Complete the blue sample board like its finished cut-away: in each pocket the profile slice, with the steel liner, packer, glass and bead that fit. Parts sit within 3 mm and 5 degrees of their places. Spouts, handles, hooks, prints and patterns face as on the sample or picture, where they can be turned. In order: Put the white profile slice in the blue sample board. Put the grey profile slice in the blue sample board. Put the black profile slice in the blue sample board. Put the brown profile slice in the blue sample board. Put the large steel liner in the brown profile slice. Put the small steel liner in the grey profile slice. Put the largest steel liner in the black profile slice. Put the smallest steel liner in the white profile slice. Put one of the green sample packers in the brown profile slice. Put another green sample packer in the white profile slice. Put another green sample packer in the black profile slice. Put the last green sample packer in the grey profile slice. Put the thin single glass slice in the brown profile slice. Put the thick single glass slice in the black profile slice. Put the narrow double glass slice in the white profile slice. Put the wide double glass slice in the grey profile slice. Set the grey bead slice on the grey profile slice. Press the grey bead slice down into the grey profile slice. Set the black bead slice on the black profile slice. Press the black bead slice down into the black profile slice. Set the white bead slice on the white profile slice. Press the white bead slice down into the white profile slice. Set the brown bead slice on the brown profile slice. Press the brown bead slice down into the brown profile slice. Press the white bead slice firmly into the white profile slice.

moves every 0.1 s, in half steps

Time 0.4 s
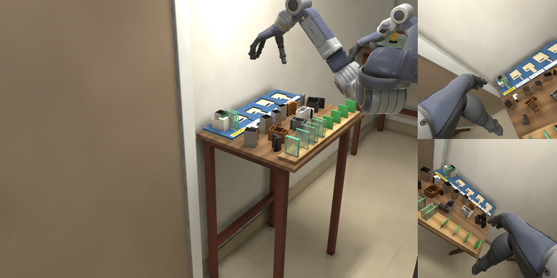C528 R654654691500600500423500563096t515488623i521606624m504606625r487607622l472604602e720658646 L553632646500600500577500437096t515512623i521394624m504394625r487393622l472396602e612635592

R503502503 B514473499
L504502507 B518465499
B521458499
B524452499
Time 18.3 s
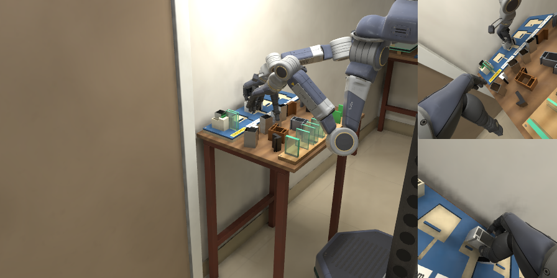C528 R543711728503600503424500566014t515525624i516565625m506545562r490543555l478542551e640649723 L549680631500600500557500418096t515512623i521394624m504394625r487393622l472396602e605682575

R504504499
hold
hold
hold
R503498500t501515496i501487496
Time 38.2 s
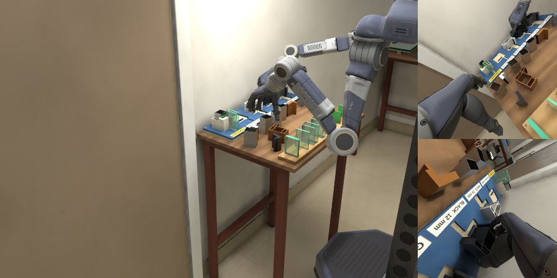C528 R559712748469591528436501423048t514504624i514589625m506545563r490543556l478542551e664648747 L549680631501600500557500418096t515512623i521394624m504394625r487393622l472396602e605682575

R503498497t501495500m500499506r500497503l501497503
Rt501497500i501503500r500498506l501498505
Rm500500506r500499504
Rm500500506r500500503 Li499500500m500507500r500502500
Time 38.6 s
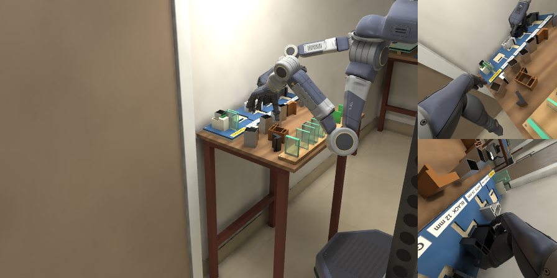C528 R559712748469591528436501423054t515499624i515594625m506544569r490540561l479539555e665648747 L549680631501600500557500418096t515512623i521394624m504394625r487393622l472396602e605682575

Rm500499505r500500502l500501503 Li497500500m500533494r500520501l501508504
Rr500500502 Li495500500m501556473r501552487l503537506
Rr500500502 Li495500500m502552456r502563458l507561486
Rm500500501r500500502l500500501 Lm502530459r502544447l507556458
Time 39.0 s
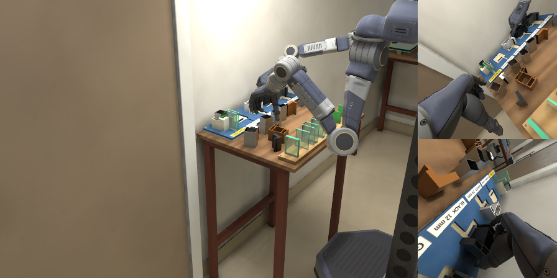C528 R559712748469591528436501423054t515499624i515594625m506543574r490540563l478540558e665648747 L549680631501600500557500418076t515512623i517395624m505447601r488443609l473432608e605682575

Rr500500502 Lr502517459l505529452
Rr500500502l500499501 Lm500502492r501502485l501505470
Lm500501495r500500498l500499492
Rr500500501 Lr500500498l501500498
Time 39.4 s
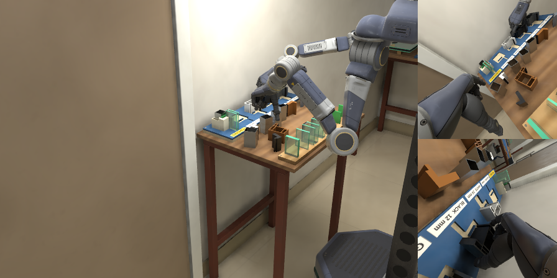C528 R559712748468591528436501423054t515499624i515594625m506543574r490540565l478539559e665648747 L549680631501600500557500418071t515512623i515395624m506456577r490460570l479461562e605682575

Rl501500501 Ll500500498
Lt500498500i500504501r500500496
R503480500500504500500e500484508 L511500515499498501500t500490502i500510502
R506456500499508499500e505468517 L524502535497492505500t500492502i500512503m500500499
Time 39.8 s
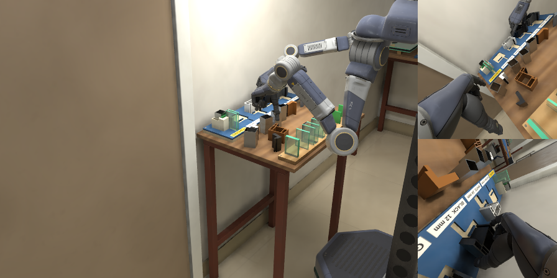C528 R559710748469591528435501424054t515499624i515594625m506543574r490540566l479539560e665647747 L549680632500600500558500418066t515509624i515399625m506457575r490460566l479461560e605682575

R520434504495516497500e523456528 L536510559494484508500t500499501i500503501
R541422506492528494500 L547518576492478509500t500495501i500504501
R562424509491534492500 L551528583492476509500t500481502i500517501m500500498r500499498l500499498
R577434508491534492500 L548538581492476509500t501466501i502532500m500500497r500500497l501500497
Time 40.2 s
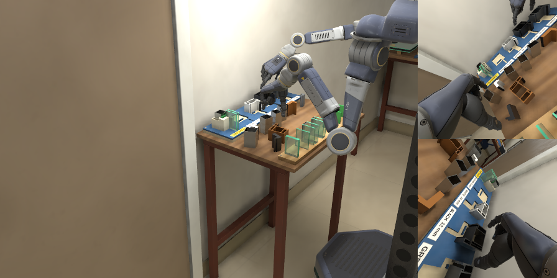C528 R567695749477593528422500437054t515499624i515594625m506543574r490540566l479539560e674635755 L558684647495600494569499428052t515500626i515409627m506457574r490460566l479461559e608686584

R586448509491534492500e575444530 L541554570490474509500t501464498i502534497m500500497r500500497l501499497e533522546
R590456511489534494500e578448524 L534570558490474509500t500512498i500485498m500500502r500500502l500500502e550520541
R593464511489534494500 L523572538491478508500t499515498i498482499m500500502r500500502l500500502e565518533
R594468509489536494500 L513562521493484507500t499526499i498473499e557512519
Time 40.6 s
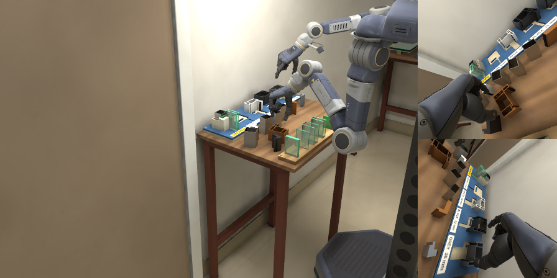C528 R587685752489596526409500459054t515499624i515594625m506543574r490540566l479539560e692624760 L565698660491599486581499441036t515489626i516417627m506457573r490460565l479461559e619691593

R596474511489536497500 L505544509495490507500t500513499i500488499m500500501r500500501l500500501e528504502
R597478512489534497500 L503526500497494503500e503500492
R599482511489534497500 L502514496499496501500e496498493
R599484511487534498500 Le499498499
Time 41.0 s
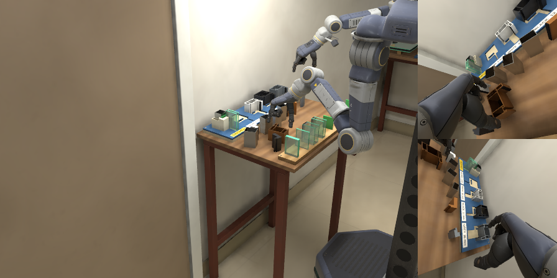C528 R608681755497598520401500484054t515499624i515594625m506543574r490540566l479539560e712618759 L566705661489598482584500446055t515501625i515405626m506457574r490460566l478461560e622691593

R599486511487534498500
R600488513487534498500 L500500497
R600492513489534499500
R600494513489534499500e591494448
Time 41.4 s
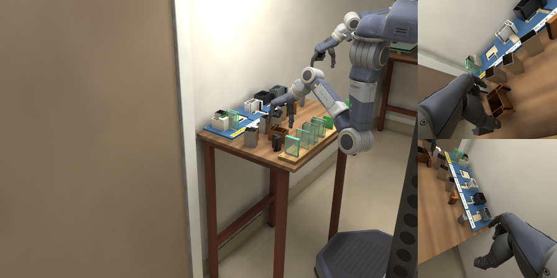C528 R630678757501599511400500510054t515499624i515594625m506543574r490540566l479539560e733616751 L566705661489598483584500446056t515502625i515405626m506457574r490460566l478461560e622691593

R600496513489534502500e590490438
R600498513489534502500
R589500509490528501500
R570504507493522501500
